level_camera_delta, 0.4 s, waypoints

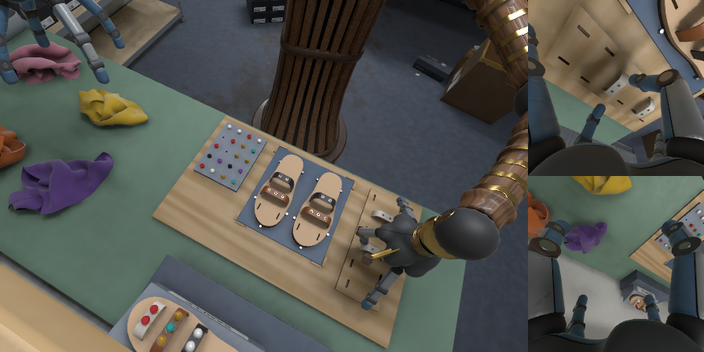R -380 392 442, -3 96 -28, 80 -14 -58, 195, tips 0 -110 179, 109 0 179, 0 109 179, -109 0 179. L 350 664 100, 3 100 6, -89 0 47, 70, tips 0 45 179, 146 0 158, 0 -45 179, -146 0 158. Camera 743, 5 91 42, 100 -6 0

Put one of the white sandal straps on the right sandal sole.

R500500500t500500500m500500500 L498529499500500500501t500500500i500500500m500500500r500500500
